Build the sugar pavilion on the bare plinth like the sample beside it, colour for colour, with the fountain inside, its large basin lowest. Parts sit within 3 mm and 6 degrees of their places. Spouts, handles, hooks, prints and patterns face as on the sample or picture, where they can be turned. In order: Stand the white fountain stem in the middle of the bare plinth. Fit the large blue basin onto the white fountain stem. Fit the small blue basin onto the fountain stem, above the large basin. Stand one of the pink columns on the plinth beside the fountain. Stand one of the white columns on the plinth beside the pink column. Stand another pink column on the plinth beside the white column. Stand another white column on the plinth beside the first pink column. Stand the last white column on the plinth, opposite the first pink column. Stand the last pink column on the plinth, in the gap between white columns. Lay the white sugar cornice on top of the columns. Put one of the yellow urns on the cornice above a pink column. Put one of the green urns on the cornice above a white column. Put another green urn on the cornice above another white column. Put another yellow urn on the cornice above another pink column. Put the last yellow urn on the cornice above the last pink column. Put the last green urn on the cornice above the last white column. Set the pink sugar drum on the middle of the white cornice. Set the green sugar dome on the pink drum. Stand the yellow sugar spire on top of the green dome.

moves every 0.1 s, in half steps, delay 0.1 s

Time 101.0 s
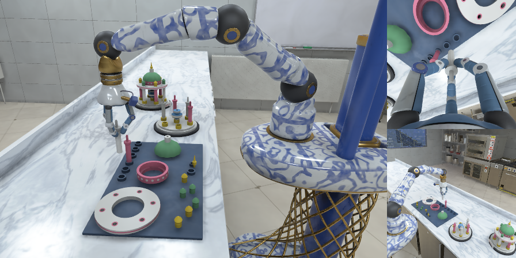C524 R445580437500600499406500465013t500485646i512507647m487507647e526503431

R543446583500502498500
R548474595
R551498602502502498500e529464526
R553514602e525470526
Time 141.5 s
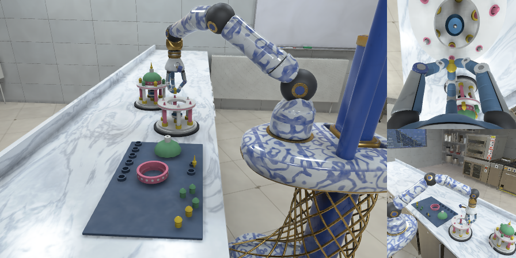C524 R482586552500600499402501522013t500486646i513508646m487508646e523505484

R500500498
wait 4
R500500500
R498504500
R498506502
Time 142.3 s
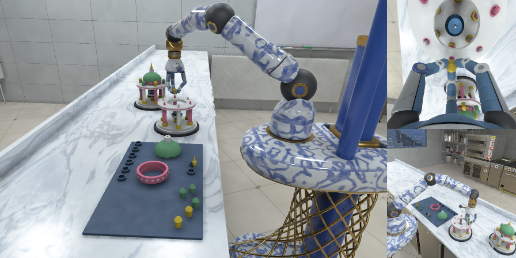C524 R482586552501600499402501522013t500486646i513508646m487508646e523505484

R500508502
R500508500
R500508498
R500508498
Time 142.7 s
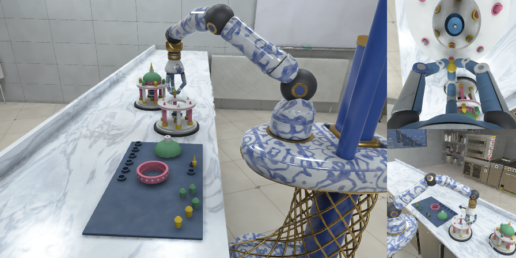C524 R482588552501600499402501522013t500486646i513508646m487508646e523506484

R500508500
R500508500
R500508500
R502508500
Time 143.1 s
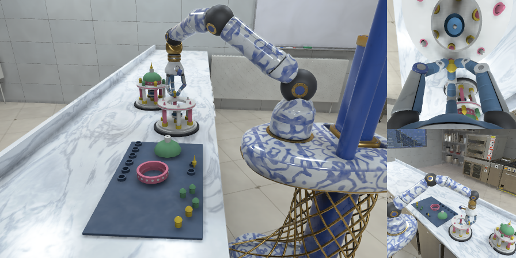C524 R482590552501600499402501522013t500486646i513508646m487508646e523506484

hold
R500502500
hold
hold
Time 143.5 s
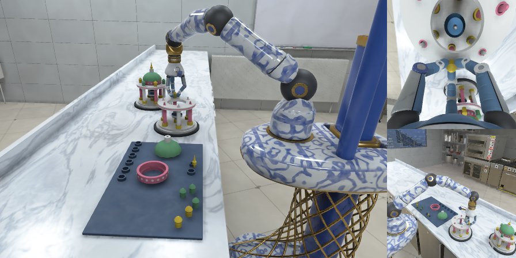C524 R482591552501600499402501522013t500486646i513508646m487508646e522507484

Ri496497498m506498498
hold
Rt500502499i498498499m503499499
Rt500499500i499500500m500499500
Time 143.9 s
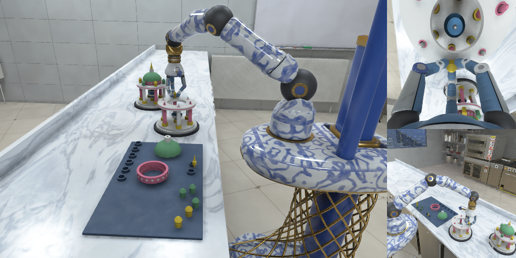C524 R482591552501600499402501522013t500486646i513507646m488508646e522507484

Ri500501500m499500500
Rt500498500i501501500m498500500
Rt500498500i502502500m498501500
Rt500497500i503502500m497501500
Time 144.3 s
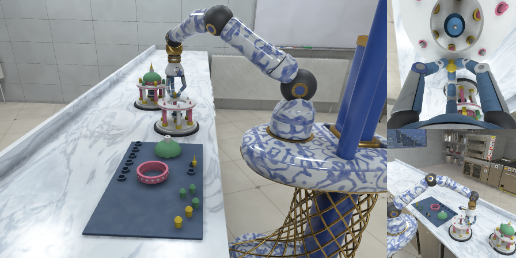C524 R482591552501600499402501522017t500483647i514508646m486508647e522507484

Rt500495500i505503500m495503500
Rt500495500
hold
hold
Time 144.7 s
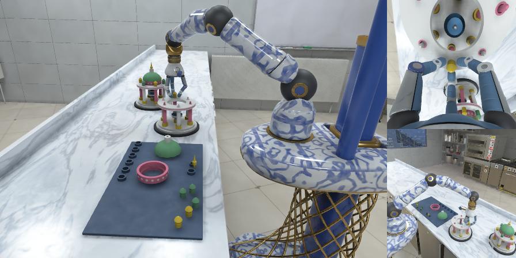C524 R482591552501600499402501522027t500478647i519511646m481511647e522507484

R500492500
R500480500
R501462490500502502500
R504442474
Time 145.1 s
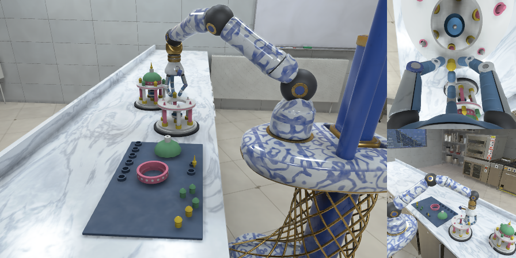C524 R482588552500600499402501522029t500477647i519512646m481511647e524505484

R505444446500502500500e517458452
R508472414e516456429
R508500396500502500500e521456420
R511512388500504500500e527458421
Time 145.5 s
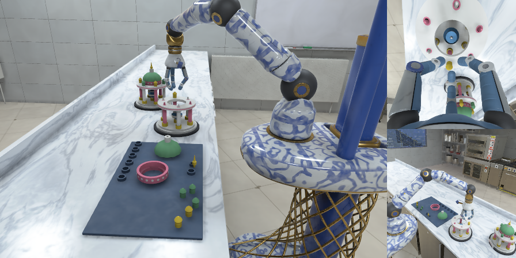C524 R483580538500600499403500523029t500477647i519512646m481511647e528495470

R513516389498504498500e528464427
R511518388498504498500e529470433
R509518388498504498500e533474436
R511518388500504500500e536476440
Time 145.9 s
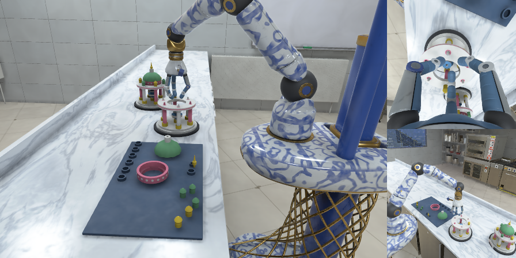C524 R485583515500600499404500526029t500477647i519512646m481511647e535488455

R511518388500504500500e536478444
R511518390498504498500e535482450
R511518390498504498500e535486452
R511518388498504500500e535488454
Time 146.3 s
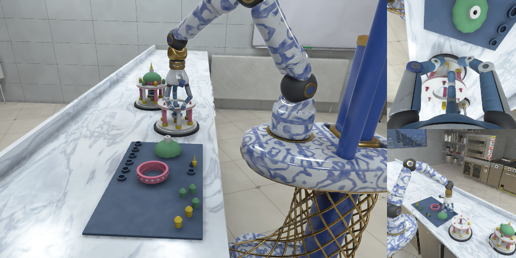C524 R488587491500600500404500529029t500477647i519512646m481511647e543484444

R509518388e535490454
R509518390498504500500
R511518388
R511518390500504500500
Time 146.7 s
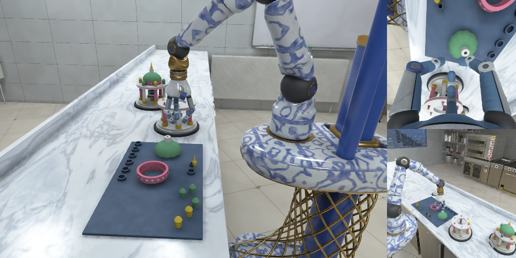C524 R490591468500600500405500532029t500477647i519512646m481511647e550482435

R511518390500504500500
R511518390498504500500e522508455
R511518390498504500500
R511518388
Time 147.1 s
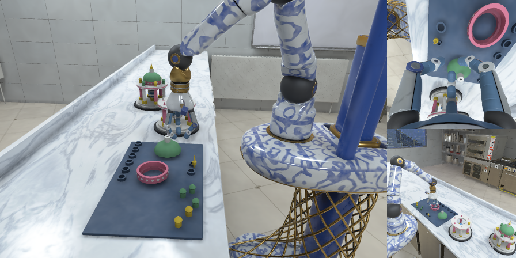C524 R492595444500600500406500535029t500477647i519512646m481511647e556484425

R509518390498504500500
R509516390498504500500
R510522394e517524450
R509530402500502500500
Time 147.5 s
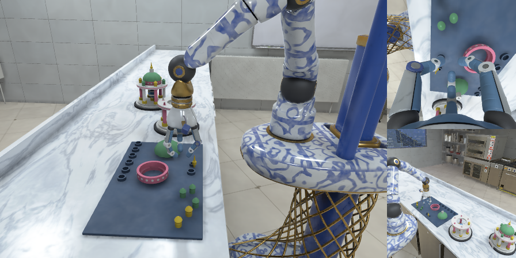C524 R494599421500600500407500537029t500477647i519512646m481511647e559488415

R507540422
R505548452498502502500
R501544478
R501532492
